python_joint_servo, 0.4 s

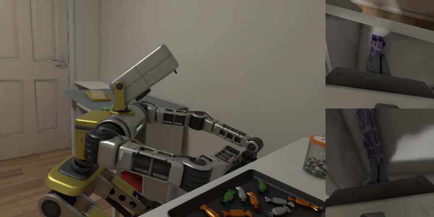R joints 84 10 -95 77 99 -80 15, 437 30 593, -18 15 -97, 74 -63 -24, 3. L joints 87 14 -99 46 92 -94 82, 559 174 593, -18 15 -97, 74 -63 -23, 3. Torso joints 107. Base. Camera 329 -821 1142, -15 96 -23, 98 17 7
right.servo_j([1.474, 0.181, -1.651, 1.339, 1.736, -1.389, 0.260])
right.gripper.move(0.003)
left.servo_j([1.511, 0.246, -1.720, 0.800, 1.609, -1.644, 1.426])
left.gripper.move(0.003)
torso.move(0.107)
base.move(0.000, 0.000, 0.000)

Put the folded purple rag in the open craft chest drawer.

right.servo_j([1.440, 0.188, -1.677, 1.283, 1.689, -1.364, 0.202])
right.gripper.move(0.005)
left.servo_j([1.453, 0.120, -1.709, 0.568, 1.590, -1.586, 1.327])
left.gripper.move(0.005)
